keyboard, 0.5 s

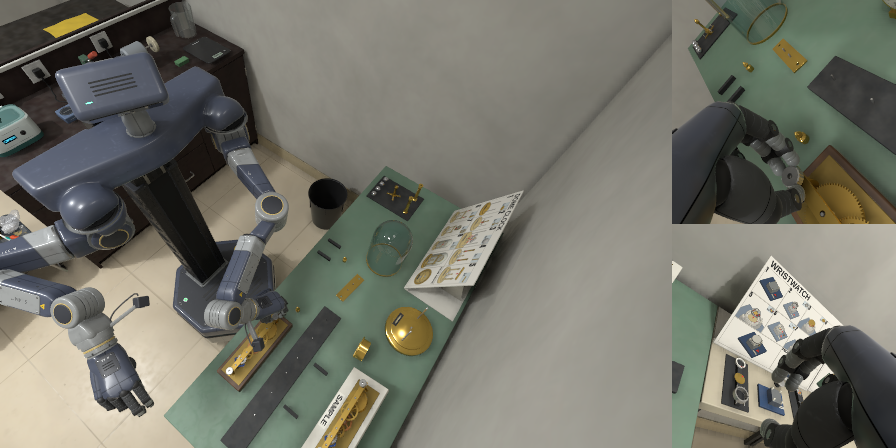R -369 850 70, 15 91 -37, 59 -39 -71, 34, tips 14 22 124, 24 71 125, 6 71 125, -10 40 66, -21 39 59. L -119 1018 303, 0 100 0, -78 0 -62, 16, tips 15 -31 125, 24 -62 125, 6 -62 126, -10 -40 66, -22 -39 59. Base. Camera 1108, 6 85 53, 100 -7 0

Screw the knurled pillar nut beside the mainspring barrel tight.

L> d1 r1 w1 e40 x16 thumb 1 -10 -3 index -1 4 -2 middle 0 3 -2 ring 0 0 -4 little 1 -1 -3
